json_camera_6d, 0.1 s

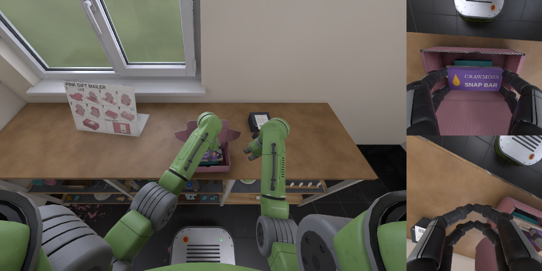R 238 88 743, 0 41 91, -90 40 -18, 0, tips 19 -8 146, 18 5 146, -18 5 146, -18 -8 146. L 21 92 772, -1 53 85, -100 3 -2, 93, tips 19 56 147, 18 -53 146, -18 -53 147, -18 56 147. Base. Head 0 54. Camera 1599, 0 -58 -81
{"right": {"position": [0.238, 0.088, 0.743], "rotation": [0.439, 0.819, -0.369, -0.899, 0.402, -0.176], "gripper": 0.000, "thumb": [0.019, -0.008, 0.146], "index": [0.018, 0.005, 0.146], "middle": [-0.018, 0.005, 0.146], "ring": [-0.018, -0.008, 0.146]}, "left": {"position": [0.021, 0.092, 0.772], "rotation": [0.036, 0.850, -0.525, -0.999, 0.028, -0.024], "gripper": 0.093, "thumb": [0.019, 0.056, 0.147], "index": [0.018, -0.053, 0.146], "middle": [-0.018, -0.053, 0.147], "ring": [-0.018, 0.056, 0.147]}, "base": [0.000, 0.000, 0.000], "head": [0.001, 0.949]}

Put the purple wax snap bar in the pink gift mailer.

{"right": {"position": [0.238, 0.088, 0.743], "rotation": [0.439, 0.819, -0.369, -0.898, 0.402, -0.176], "gripper": 0.000, "thumb": [0.019, -0.006, 0.145], "index": [0.018, 0.001, 0.145], "middle": [-0.018, 0.002, 0.145], "ring": [-0.018, -0.004, 0.145]}, "left": {"position": [0.025, 0.095, 0.774], "rotation": [0.031, 0.854, -0.519, -1.000, 0.028, -0.013], "gripper": 0.078, "thumb": [0.019, 0.028, 0.146], "index": [0.018, -0.010, 0.139], "middle": [-0.018, -0.009, 0.140], "ring": [-0.018, 0.010, 0.141]}, "base": [0.000, 0.000, 0.000], "head": [0.001, 0.949]}
